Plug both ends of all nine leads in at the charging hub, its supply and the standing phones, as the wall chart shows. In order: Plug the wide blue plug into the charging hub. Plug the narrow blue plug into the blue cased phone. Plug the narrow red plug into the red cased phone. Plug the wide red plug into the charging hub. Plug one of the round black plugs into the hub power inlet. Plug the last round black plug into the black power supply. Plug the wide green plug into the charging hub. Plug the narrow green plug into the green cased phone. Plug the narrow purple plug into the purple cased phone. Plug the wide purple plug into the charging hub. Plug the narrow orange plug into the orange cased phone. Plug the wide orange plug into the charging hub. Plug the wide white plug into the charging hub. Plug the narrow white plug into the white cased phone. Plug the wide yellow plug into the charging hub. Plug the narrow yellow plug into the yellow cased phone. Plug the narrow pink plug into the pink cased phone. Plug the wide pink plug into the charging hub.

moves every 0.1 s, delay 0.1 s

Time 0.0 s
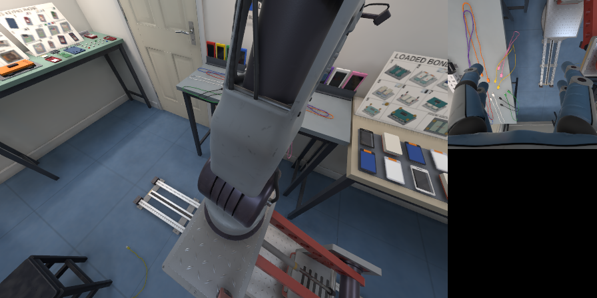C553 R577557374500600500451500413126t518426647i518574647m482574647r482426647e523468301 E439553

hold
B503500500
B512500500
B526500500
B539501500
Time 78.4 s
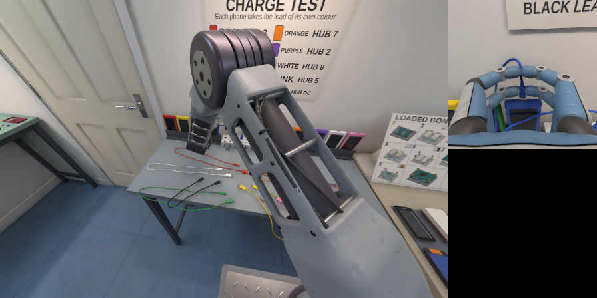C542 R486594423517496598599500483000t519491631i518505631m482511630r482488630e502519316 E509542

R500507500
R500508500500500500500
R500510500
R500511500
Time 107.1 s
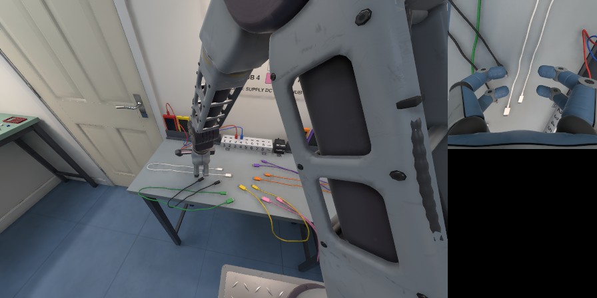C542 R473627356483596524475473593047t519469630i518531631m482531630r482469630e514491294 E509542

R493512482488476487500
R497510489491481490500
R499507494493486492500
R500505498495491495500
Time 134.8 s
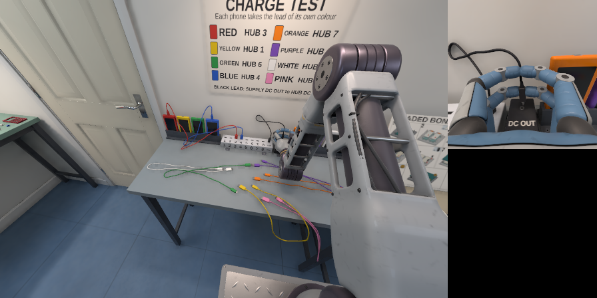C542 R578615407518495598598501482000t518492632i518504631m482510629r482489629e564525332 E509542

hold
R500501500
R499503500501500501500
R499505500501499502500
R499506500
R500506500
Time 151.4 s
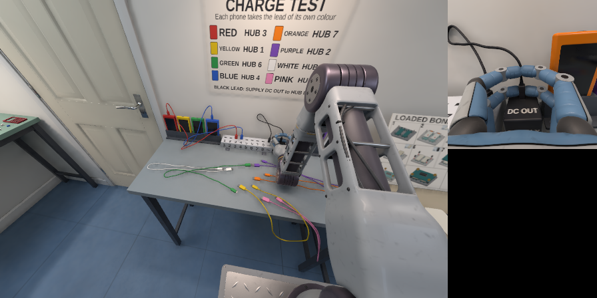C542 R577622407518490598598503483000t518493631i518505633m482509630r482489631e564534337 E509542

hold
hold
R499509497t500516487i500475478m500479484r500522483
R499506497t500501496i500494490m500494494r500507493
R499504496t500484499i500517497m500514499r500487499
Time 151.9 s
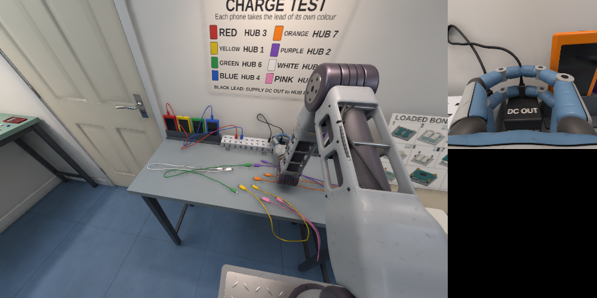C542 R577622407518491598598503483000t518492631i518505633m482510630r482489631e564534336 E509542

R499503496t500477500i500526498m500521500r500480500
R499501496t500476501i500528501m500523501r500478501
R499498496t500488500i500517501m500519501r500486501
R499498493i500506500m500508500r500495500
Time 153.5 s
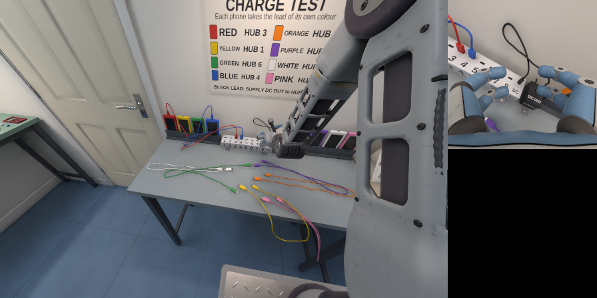C542 R555610395504547588587456520046t518469631i518531631m482532630r482469631e552494307 E509542

R466505486478481484500
R468510484478481485500
R469513482477480486500
R471517481477479486500
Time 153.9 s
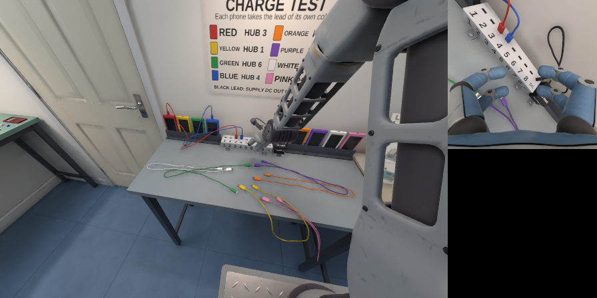C542 R541613389496571570566449555046t518469631i518531631m482532630r482469631e547487298 E509542

R473518481478479487500
R475521481477479488500
R478522481477479489500
R480522482477478490500
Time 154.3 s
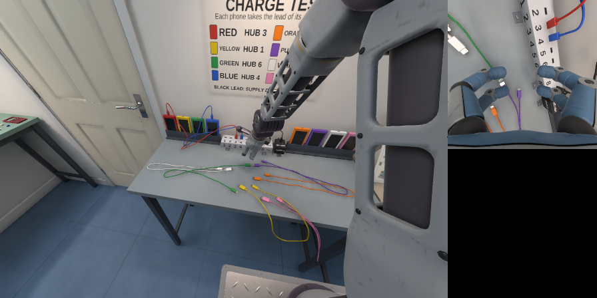C542 R531621380494590543536462585046t518469631i518531631m482532630r482469631e542488299 E509542

R484522484477478491500
R488520488478481493500
R492516491480484495500
R496511495485487496500
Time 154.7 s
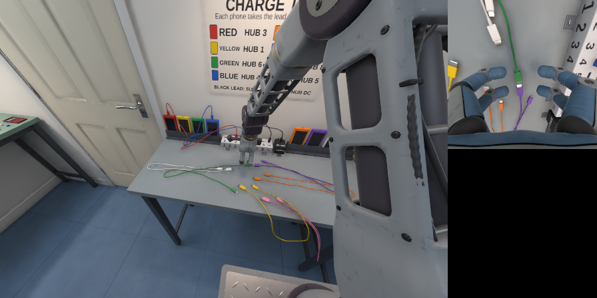C542 R525630374498599512507488599046t518469631i518531631m482532630r482469631e537494306 E509542

R498508497490491498500
R499506499494495499500
R500504500
hold
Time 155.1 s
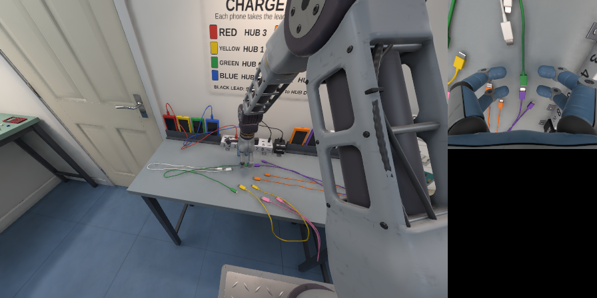C542 R524633372500600499495501600046t518469631i518531631m482532630r482469631e536499312 E509542

R500502500
hold
hold
hold
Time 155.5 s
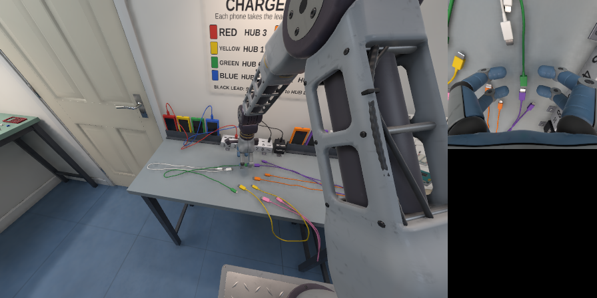C542 R524634372500600499495501600046t518469631i518531631m482532630r482469631e536500312 E509542

R500505500i500498500m500499500r500502500
R500510501t500503500i500495500m500495500r500505500
R500514501i500495500
R500514501t500504500i500495500m500495500r500505500
R500514501t500505500i500495500m500495500r500505500
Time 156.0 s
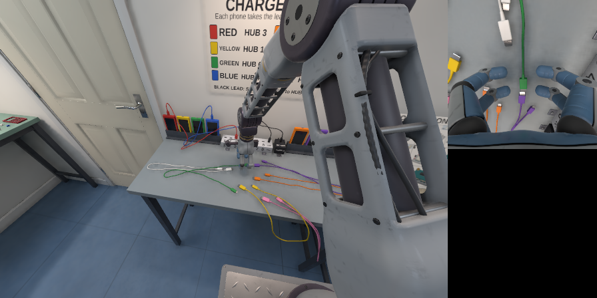C542 R524637372500600499495501600039t518472631i518527631m482528630r482473631e535502315 E509542

R500513501i500495500m500495500r500505500
R500511501501501500500i500495500m500495500r500505500
R500509500t500502500i500495500m500495500r500505500
R500506499t500503500i500495500m500495500r500505500
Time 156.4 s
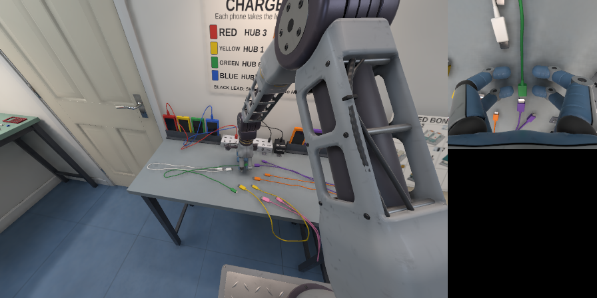C542 R524642373500600499495501600030t518476631i518522631m482523630r482478630e535505317 E509542

R500503500t500503500i500495500m500495500r500505500
R500503500t500504500i500495500m500495500r500505500
Rt500504500i500495500m500496500r500505500
Rt500504500i500495500m500496500r500504500
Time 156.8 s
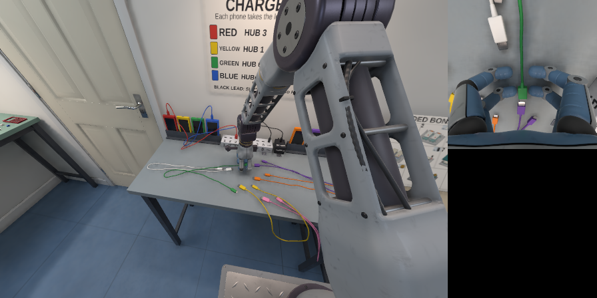C542 R524643373500600500496500600021t518479630i518517630m482517630r482483630e535505318 E509542

Rt500504501i500496501m500496501r500504501
Rt500504501i500496501m500501501r500499501
Rt500504500i500496500
Rt500504500i500495500
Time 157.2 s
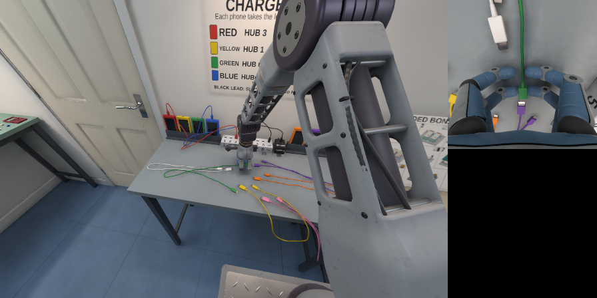C542 R524643373500600500496500600012t518484631i518512631m482515630r482486631e535505318 E509542

Rt500504500i500495500
Rt500504500i500496500
Rt500504500i500496500
Ri500496501
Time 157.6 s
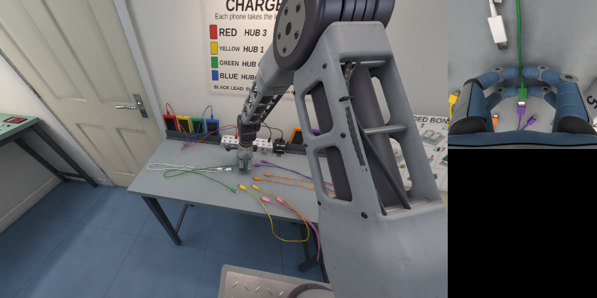C542 R524643373500600500496500600002t518489630i518507630m482515630r482485630e535505318 E509542

Rt500503501i500496501
Rt500504500i500495500
Ri500497500
Rt500503497i500494496m500494497r500506497
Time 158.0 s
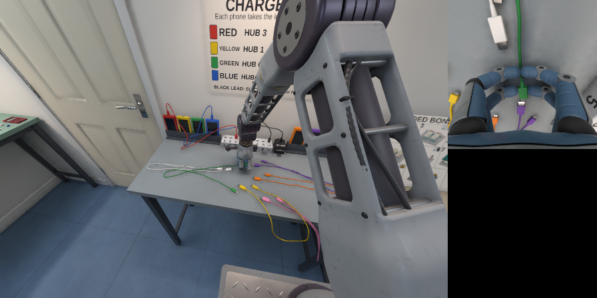C542 R524643373499600500496500600000t518490631i518505631m482516631r482485631e535505318 E509542

Rt500508493i500486490m500486492r500514492
Rt500513490i500479484m500479487r500521487
Rt500514490i500478484m500479487r500521487
hold
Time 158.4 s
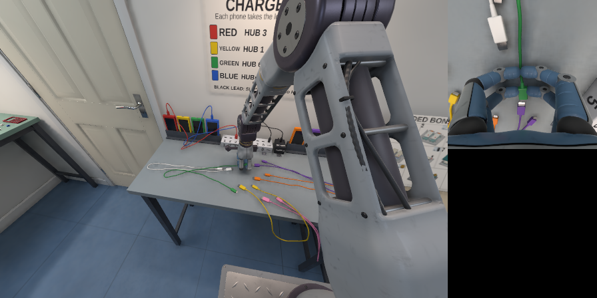C542 R524643373499600500496500600000t518490630i518505630m482514629r482487629e535505318 E509542

Rm500480488
R500500500
R501490501503501500500
R501480503507505501500
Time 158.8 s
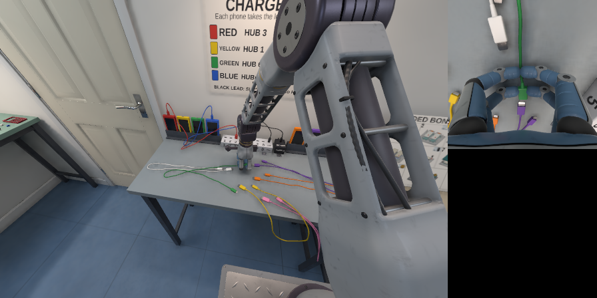C542 R524643373499600500496500600000t518490630i518505630m482514629r482487630e535505318 E509542

R502473506513512504500t500515490
R503475510517519507500
R505475512520522508500
R506476514520523509500
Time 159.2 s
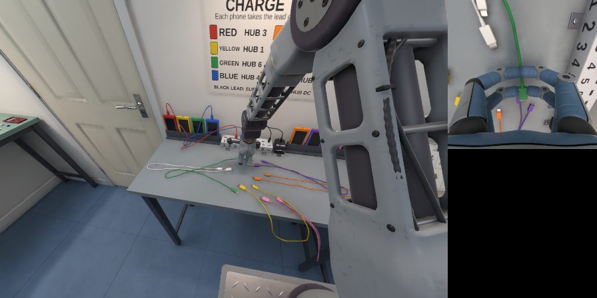C542 R525633376495598519516482597000t518491631i518505631m482514629r482487630e537497310 E509542

R507476516520523510500i500478483m500479487
R508478518520523511500
R508479519520522511500
R508480520520522512500
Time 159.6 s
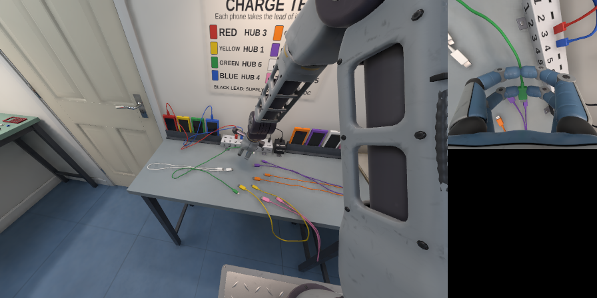C542 R528624384493588548548461578000t518491631i518505631m482514630r482487630e540491303 E509542

R509482521520521514500
R510484522521520514500
R510487522521520514500
R510490523521519515500
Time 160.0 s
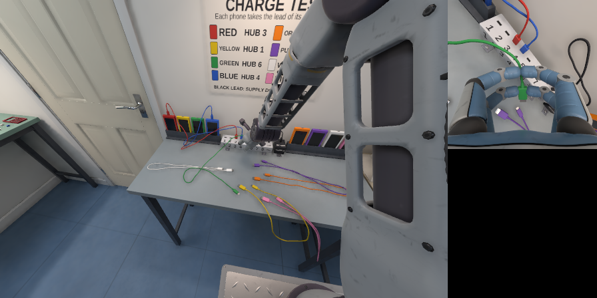C542 R532616393496569572575455548000t518491631i518505631m482513630r482487630e541490302 E509542

R510493523521518516500
R510496522521517516500
R509499521522516517500
R509503520523515517500
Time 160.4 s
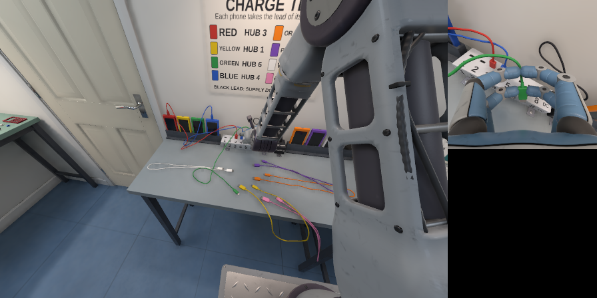C542 R536612403503546589593465515000t518491631i518505631m482513630r482487630e539496309 E509542

R509507518524513517500
R508510516524512516500
R506511513523509515500
R503511510520507513500
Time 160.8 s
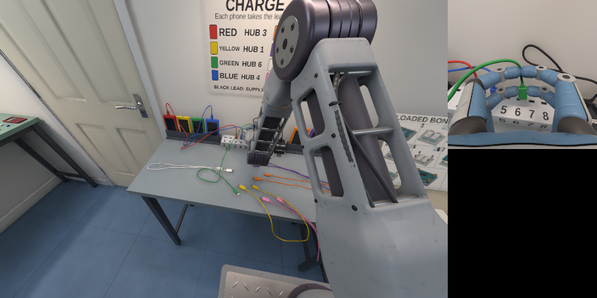C542 R540614410512518598599488490000t518491631i518505631m482513630r482487630e536510322 E509542

R502509506516504509500
R501507504511503506500
R501505502506501503500
R500504501
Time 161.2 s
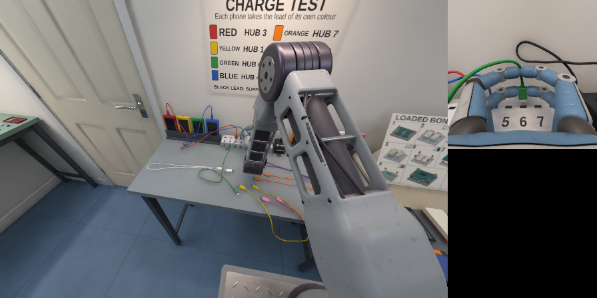C542 R541617413517500599599503483000t518491631i518505631m482513630r482487630e533524331 E509542

R501503500
R500503500
R500503500
R500502500
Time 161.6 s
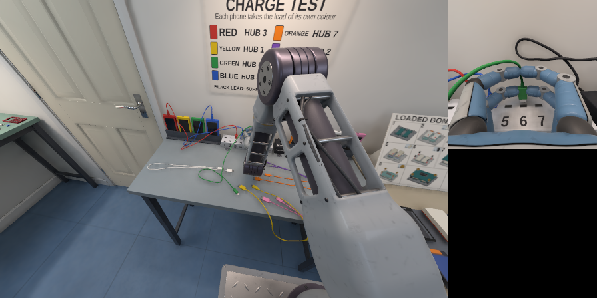C542 R541618413516499599599503484000t518491631i518505631m482513630r482487630e533526332 E509542

hold
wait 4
R500501500
R500502500500500499500
R499504499500500498500
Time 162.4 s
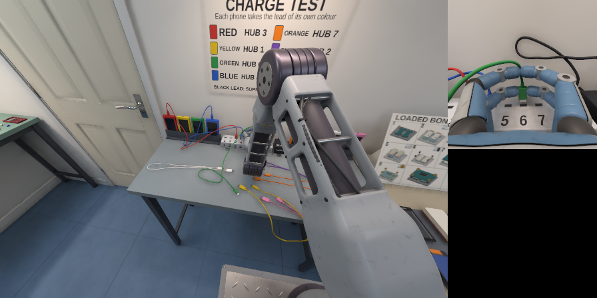C542 R541619413516499599599503484000t518491631i518505631m482513630r482487630e533527333 E509542

R499505499
R499506500
R500506500
R500506500
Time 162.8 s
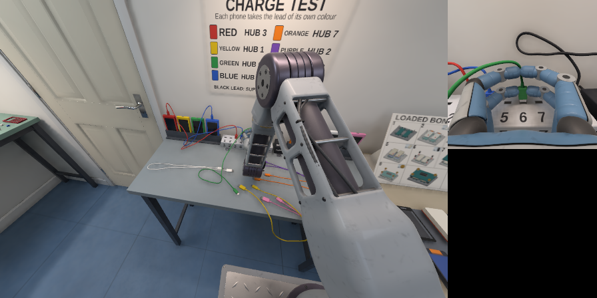C542 R541620413516499599599501484000t518491631i518505631m482513630r482487630e533529333 E509542

R500507500
R500508500
R500509499
R500510499
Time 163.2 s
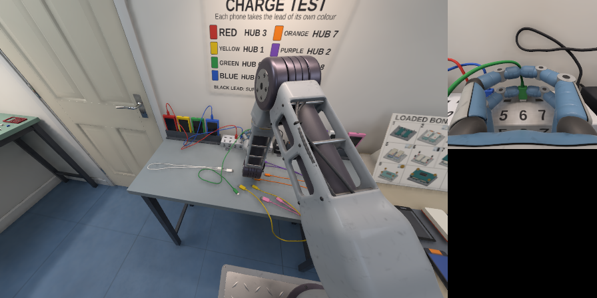C542 R540622413516498599599501484000t518491631i518505631m482514630r482487630e533530334 E509542

R500512499
R500512499
R500512499
R500514499
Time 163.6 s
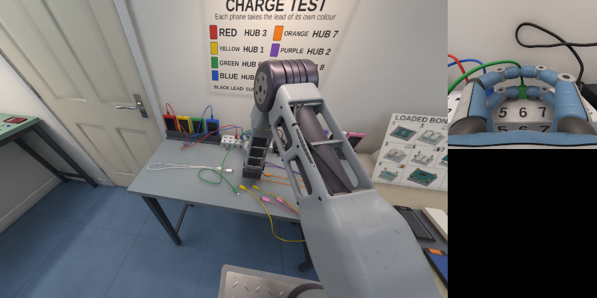C542 R540623413516498599599501484000t518491631i518505631m482514630r482487630e532532335 E509542

R500500500500500500500
R500499500499500500500
hold
hold
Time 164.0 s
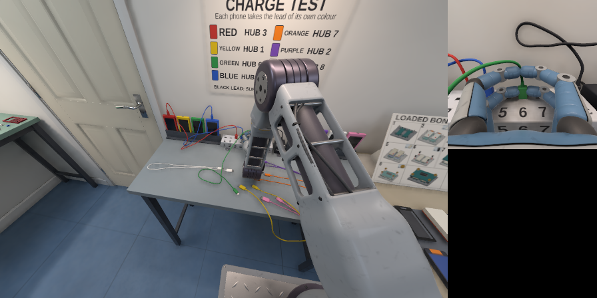C542 R541623413517498599599501483000t518491631i518505631m482514630r482487629e532532335 E509542

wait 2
R500500499i500479484m500480488
R500500498t501505494i500490491m500489493r500510493
R500499497t501489499i500511498m500506499r500494499
R500499496t500480501i500525500m500516501r500483501
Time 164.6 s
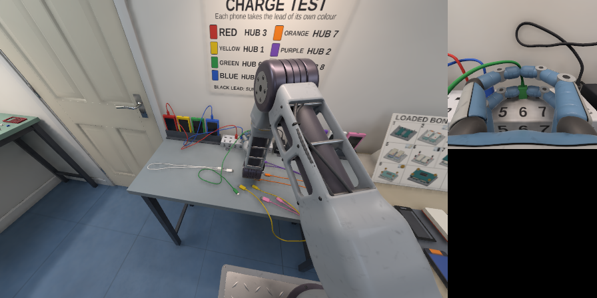C542 R541623413517498599599501483000t518490630i518505630m482514630r482487630e532532335 E509542

R499498492t500477503i500529501m500519501r500481501
R498498488499500500500t500485502i500521502r500484501
R496494484496499500500t500495500i500509500m500507500r500493500
R494489483492498500500i500501500m500501500
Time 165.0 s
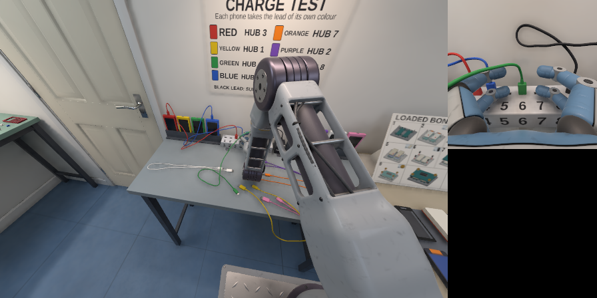C542 R540623409516500599599501484047t519468632i518531631m482531630r482469630e532530334 E509542

R493485486486495501500t500501500r500501500
R491485489479493502500t500501499
R490485486476492501500
R486487481475491500500
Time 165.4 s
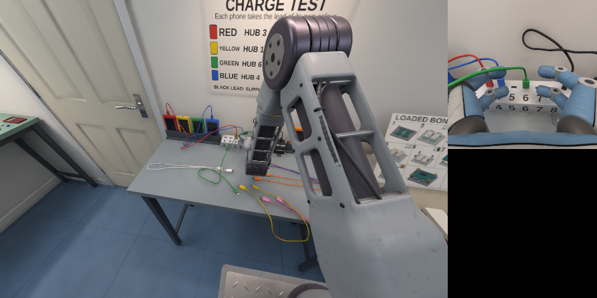C542 R537618403509521597600500491046t519469631i518531631m482531630r482469630e533515325 E509542

R484491473474489499500t500500499
R481493465474488498500
R479497456473487496500
R476502450473486495500t500500501
